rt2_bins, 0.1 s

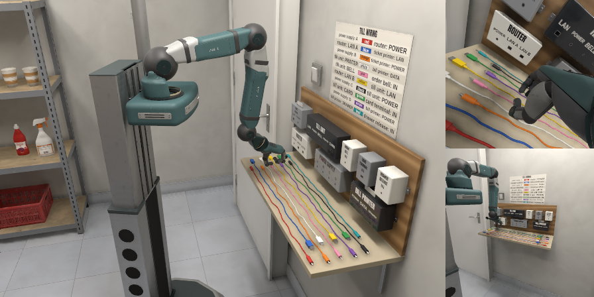R 446 235 935, 6 19 -98, 95 30 11, 8, tips 18 30 106, 18 62 107, 6 44 74. Base. Camera 463 -1188 1664, -15 90 -41, 99 15 -3

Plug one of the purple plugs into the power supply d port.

0 133 138 125 129 132 128 228 128 128 128 128 128 128 128 128 128 128 128 128
